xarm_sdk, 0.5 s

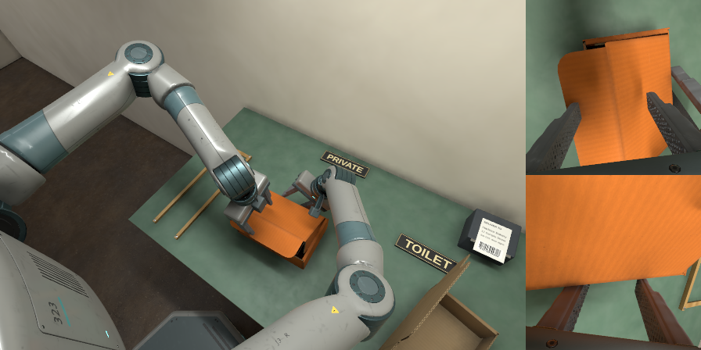R 679 23 52, -12 52 -85, -19 83 53, 60. L 526 11 175, 18 4 -98, 96 22 19, 88. Base. Camera 302 -337 946, 35 47 -81, 72 -69 -9
right.set_servo_cartesian([679.4, 22.8, 52.3, 147.9, 0.0, -166.9])
right.set_gripper_position(396)
left.set_servo_cartesian([525.9, 10.6, 174.9, 169.2, -0.1, 103.1])
left.set_gripper_position(584)
base.move(0.0, 0.0, 0.0)

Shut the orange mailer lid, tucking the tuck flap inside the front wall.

right.set_servo_cartesian([679.2, 22.8, 52.2, 147.8, 0.0, -167.0])
left.set_servo_cartesian([537.1, 13.3, 136.3, 161.9, 0.0, 103.1])
left.set_gripper_position(439)
base.move(-0.1, 0.0, 0.0)
